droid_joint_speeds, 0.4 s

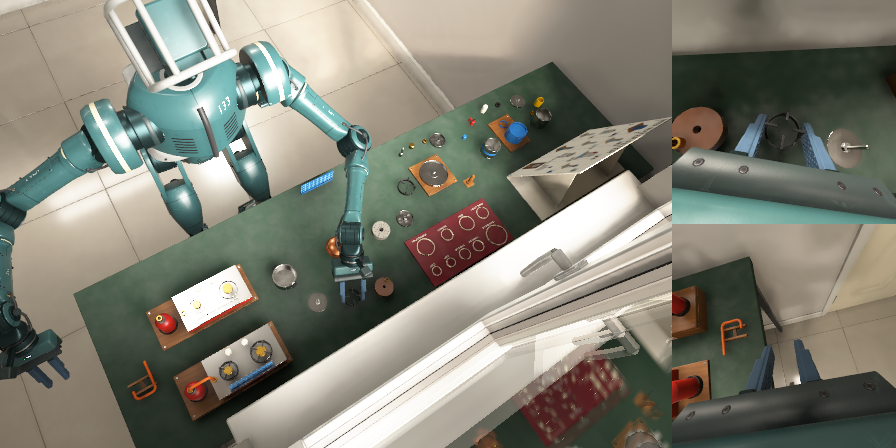R joints -5 72 20 90 -105 68 -5, 470 -579 133, 58 -1 -82, -2 -100 -1, 29. L joints 53 34 -58 81 -134 53 19, 646 166 29, 61 -25 -75, -38 -93 0, 48. Torso joints 316. Base. Camera 826 -143 1299, -29 28 -92, 52 85 9

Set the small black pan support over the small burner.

[0.00, 0.00, 0.00, 0.00, 0.00, 0.00, 0.00, 0.74, 0.20, -0.05, 0.03, 0.39, 0.01, 0.43, 0.19, 0.60, 0.000, 0.000, 0.000, 0.000]
